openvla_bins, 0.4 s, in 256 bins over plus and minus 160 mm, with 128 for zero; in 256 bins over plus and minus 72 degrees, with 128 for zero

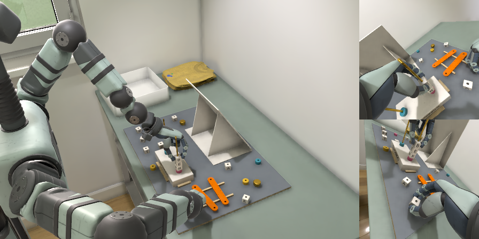R 24 276 1062, -19 69 70, 50 -54 68, 20, tips 12 22 104, 20 54 106, 5 55 105, -8 34 55. L -7 121 1145, 19 93 32, -93 27 -25, 18, tips 13 -24 104, 20 -55 105, 6 -55 105, -9 -36 48. Base. Camera 1629, -7 -81 -58

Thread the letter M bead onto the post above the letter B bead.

128 126 127 128 128 128 0 130 142 123 127 121 126 127 121 125 128 128 126 127 123 129 128 128 128 104 128 133 128 128 122 128 128 122 128 128 130 132 128 128 128
